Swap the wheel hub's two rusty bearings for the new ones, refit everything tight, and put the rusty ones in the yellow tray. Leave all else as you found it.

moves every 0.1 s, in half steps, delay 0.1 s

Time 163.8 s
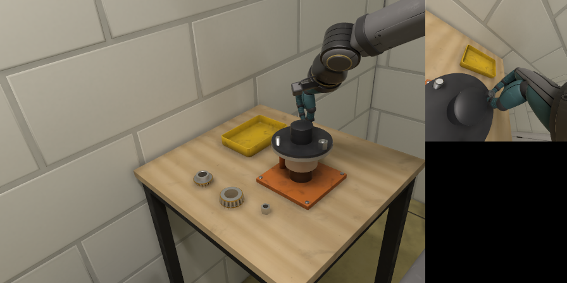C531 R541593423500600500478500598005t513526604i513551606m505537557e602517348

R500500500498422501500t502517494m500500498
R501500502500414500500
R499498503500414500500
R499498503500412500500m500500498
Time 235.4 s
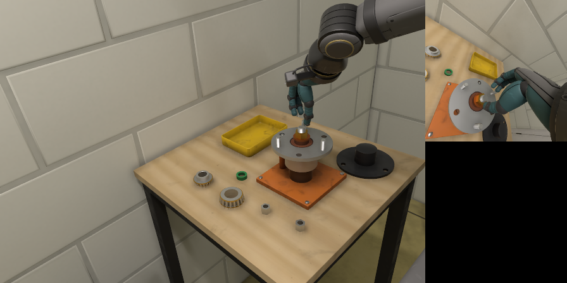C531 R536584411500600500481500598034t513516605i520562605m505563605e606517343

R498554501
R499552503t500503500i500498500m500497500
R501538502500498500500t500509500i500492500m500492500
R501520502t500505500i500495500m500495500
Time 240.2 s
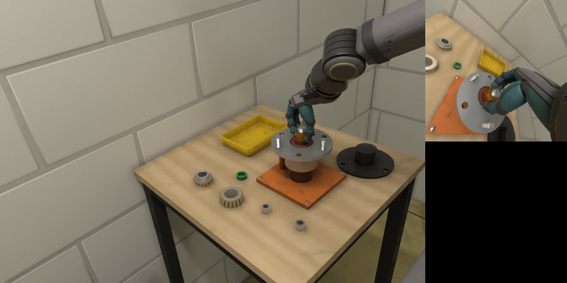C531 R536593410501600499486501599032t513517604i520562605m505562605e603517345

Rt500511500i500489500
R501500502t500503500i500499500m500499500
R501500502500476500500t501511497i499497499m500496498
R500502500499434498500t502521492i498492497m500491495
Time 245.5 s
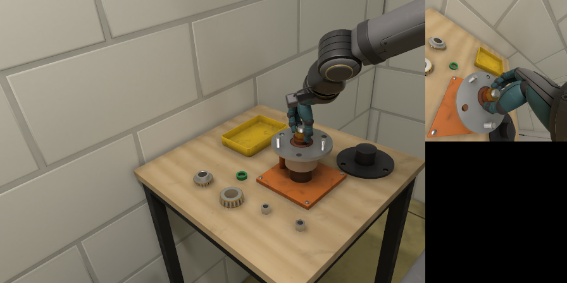C531 R536593410500600500495501600025t513520605i520558605m506558605e602517346

Rt500507499i500497500m500497499
R501500502500476500500t501512496i499496498m499495497
R500502500499434498500t502519494i499492498m499491497
R501500502499402498500t501511497i499495499m500495498
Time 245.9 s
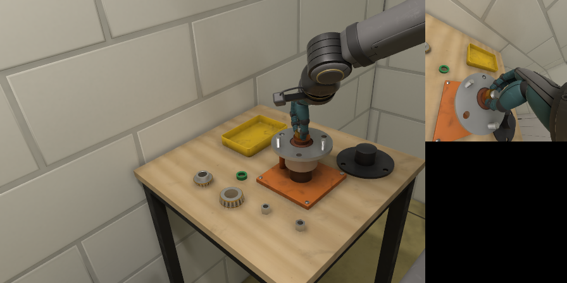C531 R535593410500600500492500600019t513524604i520555605m505556605e603517345

R501498502500392500500t500512497i499495499m500494498
R501498504501398502500t499514495i499494498m500492497
R501498504501408502500t499515495i499493498
R501498504501410502500t499516495i499492498m500490497
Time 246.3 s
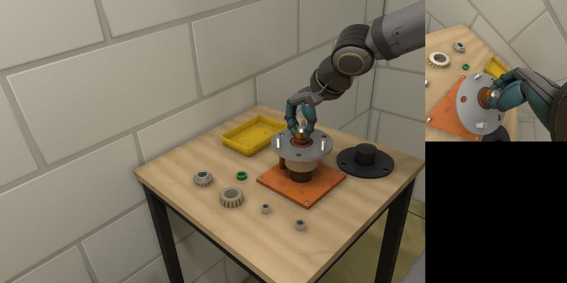C531 R536593410501600499433501574017t514525604i520554605m505555605e608517343

R501498504500408500500
R499500503500400500500m500491497
R499498503501386502500
R498498504499370503500
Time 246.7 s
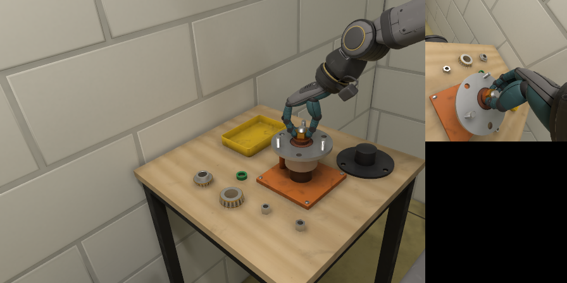C531 R536593410502600500404502528017t514525604i520554605m505555605e605517348

R498498504499358503500
R498498504499354503500e394532578
R497498502499352503500t498518494
R497498502498354501500
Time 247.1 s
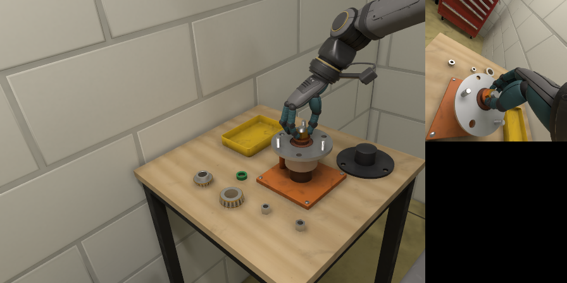C531 R536593410500600501409501459017t515524604i520554605m505554605e590521360

R497498502497354499500
R498498501497354499500
R497500499499352498500
R497498499499364498500
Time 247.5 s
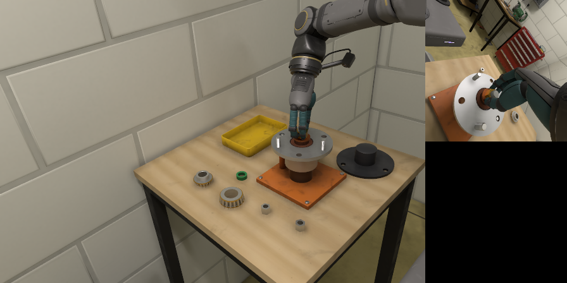C531 R536593411500600501479501402017t515524604i520554605m505554605e578530371

R497498499499404498500t496518494
Rt497513496i499495498m500495498
Rt499504499i500499499m500498499
R497498499499508498500t500499500i500501500m500501500
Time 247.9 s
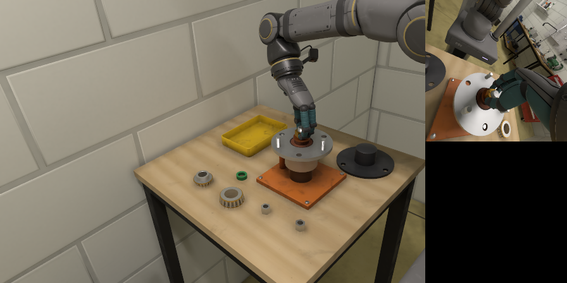C531 R536593411500600500520500402018t515524604i520555605m505555605e573535374

R499498498499550498500t500498500i500501500e512486489
R499500498500596500500t499498500i500501500m500502500
R500500500500628500500t499498500i499502500m500502500
R500498500500642500500t499494500i499506500m500506500
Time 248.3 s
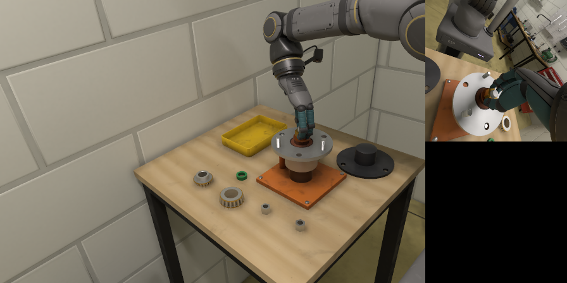C531 R535593411500600501479501402023t515521605i520557605m505557605e577531371

R503498501499646498500t499494500
R502498499499646498500t498495500i500504500
R503498501498644501500t499498500m500502500
R501498502500644500500
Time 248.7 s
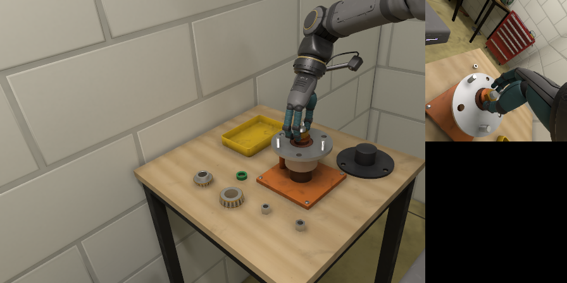C531 R535593410501600500419501442033t514516605i520562605m505562605e590521360

R501500502500644500500
R501500502500642500500
R501500502501632502500
R499498503501618502500
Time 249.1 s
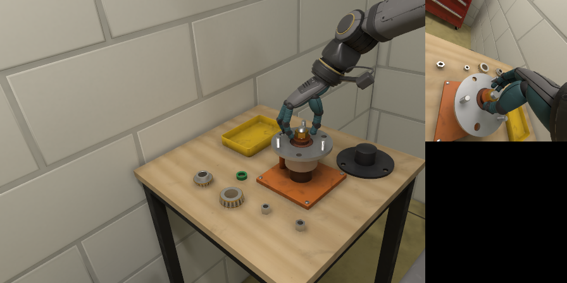C531 R536593410502600499402502520034t513516605i520562605m505562605e605517348

R498496504502602503500
R497496502502592503500
R497498502501590502500
R498500501500594500500
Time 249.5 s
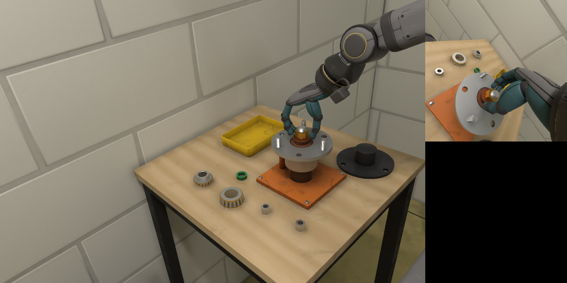C531 R536593410500600499430501571034t513516605i520562605m505562605e608517343

R499500503500608500500
R501498504502618499500t499503500i500498500m500498500
R499496506504594499500t499509500i500493500m500492500
R499496506t500510500i500491500m500491500
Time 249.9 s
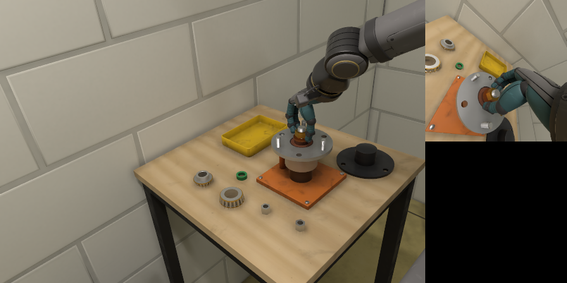C531 R536593410501600498483502599032t513517605i520561605m505562605e602517345

R501498504503520501500t500506499i500498500m500498500
R501500502t500499500i500499500m500499500
Rt500505499i500497500m500497499
Rt501513497i499493499m500493498
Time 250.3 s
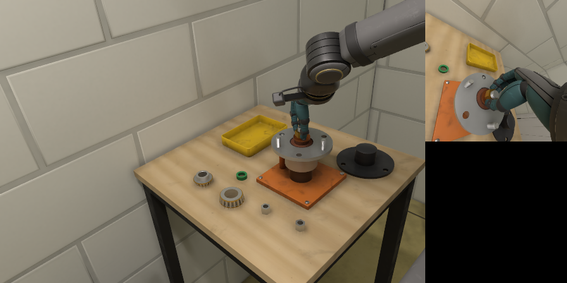C531 R536593410500600500498500600019t513524604i520555606m505555605e601517346

Rt501515496i499493498m500493498
Rt501513496
Rt501514496i499493498m500492498
Rm500492497
Rt501514496
R501500502498496501500t501515496i499493498
R501500502498464501500t501516495
R500500500498424501500i499492498
R500500500500396500500m500492497
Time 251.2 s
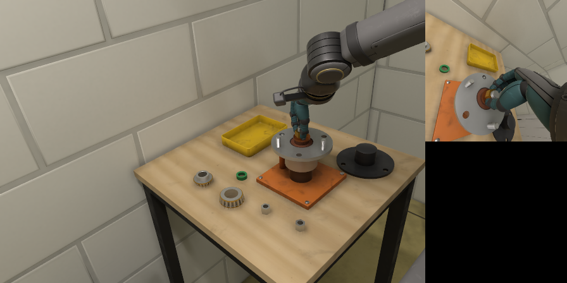C531 R536593410500600499482501598018t513524604i520554605m505555605e603517344

R501498502501394502500t501517495m500491497
R499498503501402502500t501518494i498491497m499490496
R499498503501408502500
R499500503500408500500
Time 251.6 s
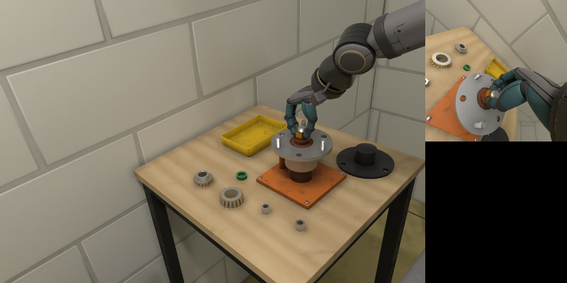C531 R536593410500600499431501572017t513525604i520554605m505555605e608517343

R501500502500404500500
R499500503500392500500
R499498503501376502500
R498498504501362502500
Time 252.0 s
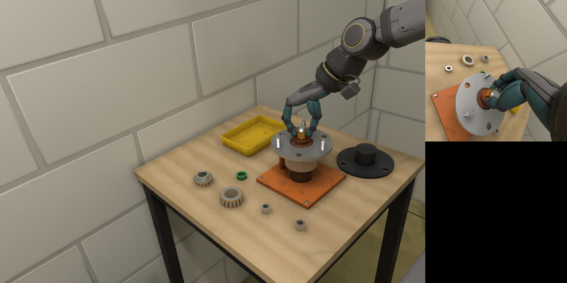C531 R536593410502600499402502521017t514525604i520554605m504554605e604517349

R497498502501356504500
R497498502499354503500t498518494m501491497e392538577
R498498501498352501500
R498498501498352501500
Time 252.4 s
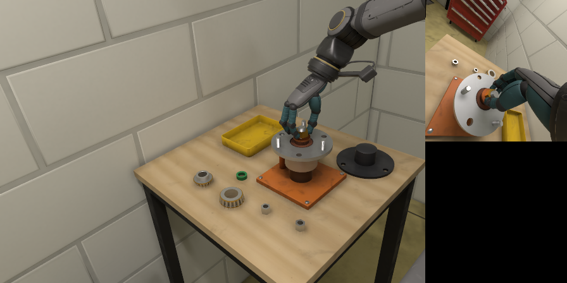C531 R536592411500600501412501452017t515524604i520554605m505554605e588522361

R498498501497352499500
R498498501497354499500
R498500501499354498500
R497498499499380498500t496519493
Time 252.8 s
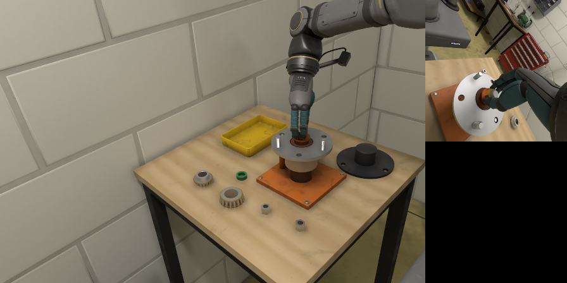C531 R536592411499600501477501403017t515524605i520554605m506554605e576532371

R497498499499424498500
Rt497510497i500496499m500496498
Rt500499500i500499500m500499500
R499498498499522498500i500501500m500501500
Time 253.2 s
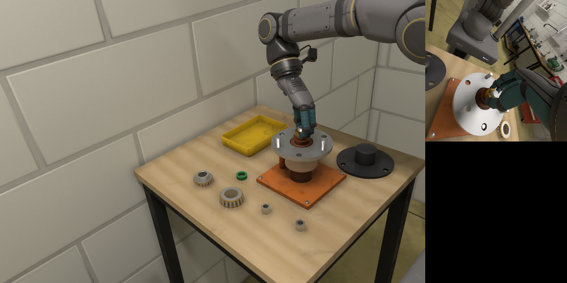C531 R536592411499600500520501402018t515524604i520555605m506555605e573535373

R500500500499568498500t500498500i499501500m500501500
R501500502499612498500t499498500i499502500m500502500
R501500502499636498500t499498500i499502500m500503500
R503498501500644500500t499494500i500507500m500508500
